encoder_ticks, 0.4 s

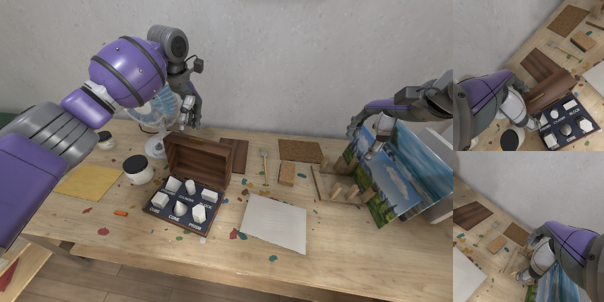R joints 78 81 -53 126 -112 80 -129, 411 -321 459, 0 1 -100, 99 -13 0, 69, tips 15 5 125, 24 89 126, 7 89 126, -10 40 66. L joints 89 21 -58 66 65 -101 17, 542 116 414, -44 16 -89, -83 32 47, 71, tips 15 -6 125, 20 -93 128, 4 -91 125, -12 -93 121. Torso joints 527. Base. Head 0 43. Camera 101 0 721, 73 0 -68, 0 -100 0
2934,2974,1444,3484,769,2962,584,69,15,5,125,24,89,126,7,89,126,-10,40,66,3057,2285,1387,2798,2788,899,2238,71,15,-6,125,20,-93,128,4,-91,125,-12,-93,121,527,0,0,2048,2049,2539

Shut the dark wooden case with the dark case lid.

2934,2974,1444,3484,770,2961,583,69,15,5,125,24,89,126,7,89,126,-10,41,65,3089,2162,1358,2556,2760,951,2146,63,15,-11,124,21,-88,126,4,-86,125,-12,-86,121,527,0,0,2048,2049,2539
